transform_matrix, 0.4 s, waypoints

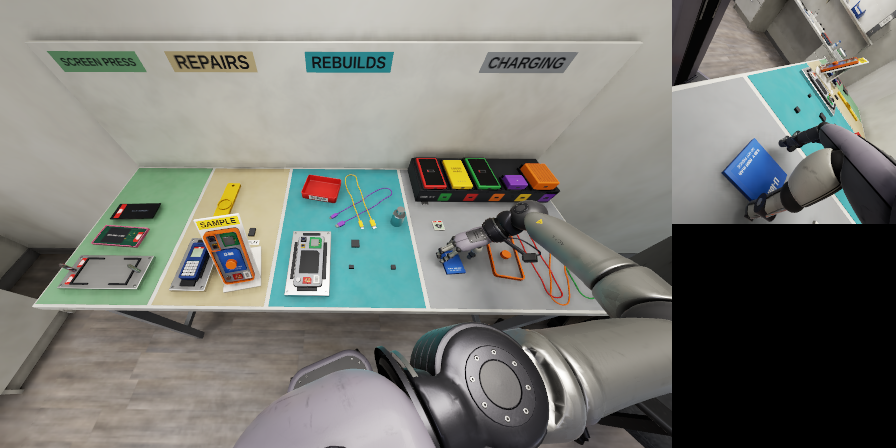R 271 -457 36, 0 0 -100, 29 96 0, 72, tips 13 -3 105, 20 79 107, 5 83 105, -8 34 56. Base. Head -21 55. Camera 117 -28 626, 54 -20 -82, -35 -94 0
matrix: -0.956 0.293 0.003 0.271 0.293 0.956 0.000 -0.457 -0.003 0.000 -1.000 0.036; gripper: 0.072; thumb: 0.013 -0.003 0.105; index: 0.020 0.079 0.107; middle: 0.005 0.083 0.105; ring: -0.008 0.034 0.056
base: 0.000 0.000 0.000
head: -0.362 0.958

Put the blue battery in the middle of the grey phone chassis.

matrix: -0.956 0.293 0.002 0.271 0.293 0.956 0.000 -0.458 -0.002 0.001 -1.000 0.012; gripper: 0.065; thumb: 0.013 0.000 0.105; index: 0.019 0.079 0.106; middle: 0.005 0.080 0.105; ring: -0.009 0.034 0.056
